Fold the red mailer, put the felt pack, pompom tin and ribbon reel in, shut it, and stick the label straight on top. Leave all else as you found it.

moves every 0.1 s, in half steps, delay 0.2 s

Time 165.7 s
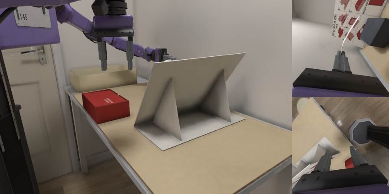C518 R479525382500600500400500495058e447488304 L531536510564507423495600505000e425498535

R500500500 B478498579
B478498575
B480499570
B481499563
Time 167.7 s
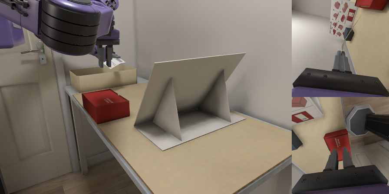C518 R458532432487598517412497452018e466498341 L455538545570517430489599513000e352495540

R441568571509498504495 L486520336506554509500
R444570568496496495500 L483530340500540503500
R447570567485496486500 L485538344497526498500e497530488
R449568564472496477500 L489548349492510491500
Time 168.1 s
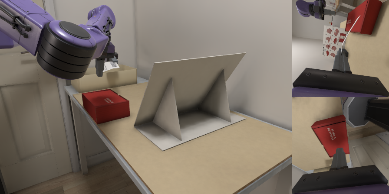C518 R448544445480594527413496450000e460511348 L453541516538525411489597523000e359495539

R450564563463496472500 L495554354488498486500
R457554553463496469500 L503558357484484481500
R466542542468496473500 L510558364482476477500
R479526524477498480500 L515550381484472478500
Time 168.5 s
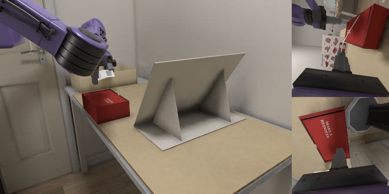C518 R440554454490599512414498449000e461511362 L452548495536520409495598519000e357500537

L519540402487474480500
L515538436492482487500
R500500500 L510542467
L506548489
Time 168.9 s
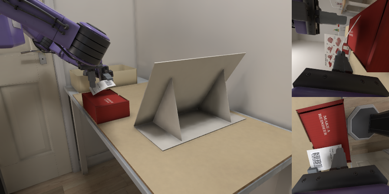C518 R437558458500600500415500448000e462508378 L454556477549507413504599511000e354510531

L501548498
L500536500
hold
hold
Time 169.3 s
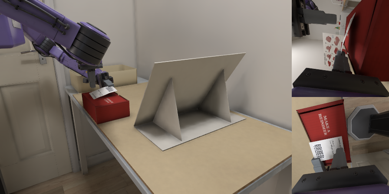C518 R437558458501600500415500448000e462508378 L455563474551505414506599510000e355515527

hold
hold
R500518500
R503536500
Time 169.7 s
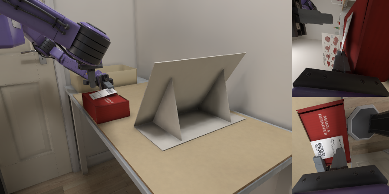C518 R437558458500600500415500448000e462508378 L455565474552505414506599510000e356516526

R503552500
R504554501
R503548500
R503538500
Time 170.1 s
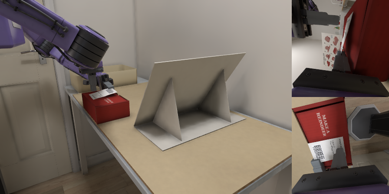C518 R437565458500600500415500448000e460511377 L455565474552505414506599510000e356516526

R500530500
R500524500
hold
L500500500500498500512
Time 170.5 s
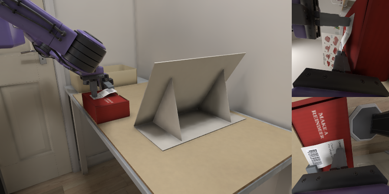C518 R438569458500600500415500448000e458513377 L455565474552505414506599510000e356516526

R500512500499500502500 L502496501
L500492503
L495490514
L484492528
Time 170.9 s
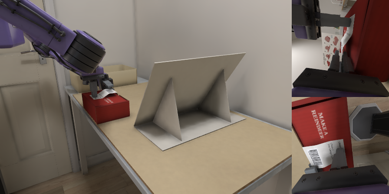C518 R438570458500600500415500448000e458513377 L455564474552506415506599510012e356516526

L470488553
R500510500 L458478571e461474525
R503494502 L461456568e455464529
R509476504500500500528 L469434554498502499518
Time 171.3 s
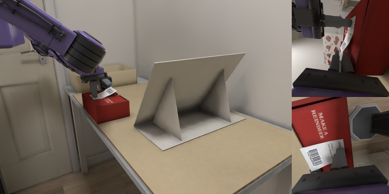C518 R438570458500600500415500448000e458513377 L452563479552506415506599510012e354514528

R528462516e509484512 L481422531
R547456528 L492422514
R562474537 L496444502
R567496541 L500468500
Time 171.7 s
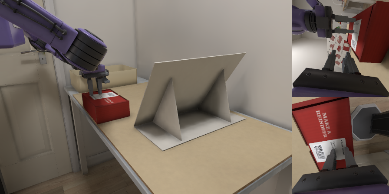C518 R441565460500600500415500448028e459511378 L447552487552505415506599510030e346506534

R553518533 L500488500
R532530521
R514532508
R506528502
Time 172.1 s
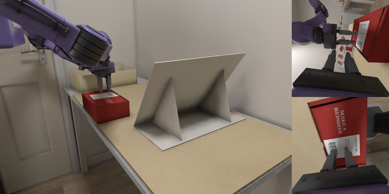C518 R449565465499600499415499448028e460509382 L447547487552505415506599510030e345505535

R500524500 L498500499
R500522500
hold
hold
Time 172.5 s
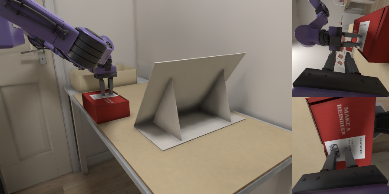C518 R451570466500600500415499448028e458511383 L447547487552505415507599510030e345504535

hold
hold
hold
R500494500 L498478506499500502521
R500472497501500498517 L495454514499500502540
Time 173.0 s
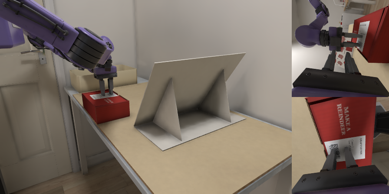C518 R451570466499600500415499448028e458511383 L447547487552505415507599510030e345504535

R502442484 L491434518500500500525
R505416464501500498540 L490426517500500500524
R514404425500500500535 L488424516
R522402394500500500524 L489428514
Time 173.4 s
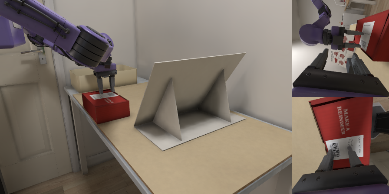C518 R451565465500600500415500448060e459510382 L446541489552505415506599509087e343501537

R531402373 L492448511
R534404365 L496470505500500500500
R532416379
R526432399
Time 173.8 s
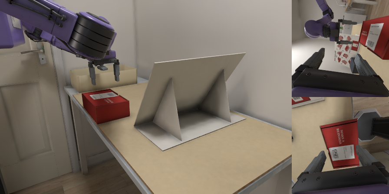C518 R454550449500600501415501448094e466503369 L444530491552505415506599509094e339495539

R517456435
hold
hold
hold
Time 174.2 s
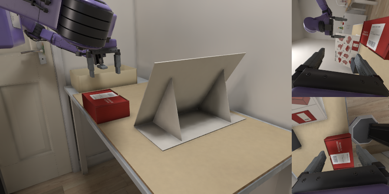C518 R458539434500600501414501448094e469496352 L444529491552505415506599510094e338494540

hold
hold
hold
hold
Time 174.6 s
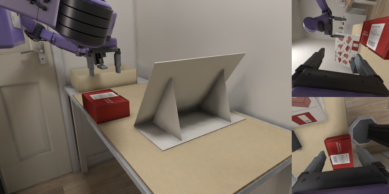C518 R458539433500600500415500448094e470495351 L444530491552505415506599509094e338494540

hold
hold
hold
hold
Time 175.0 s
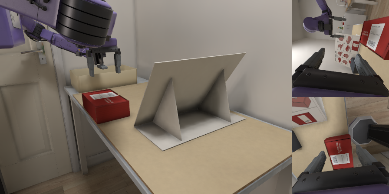C518 R458539433500600500415500448094e470495351 L444530491552505415506599509094e338494540

hold
hold
hold
hold
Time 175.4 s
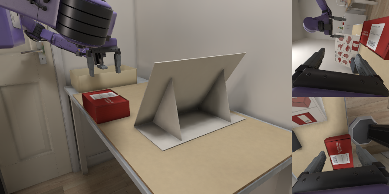C518 R458539433500600500415500448094e470495351 L444530491552505415506599509094e338494540

done
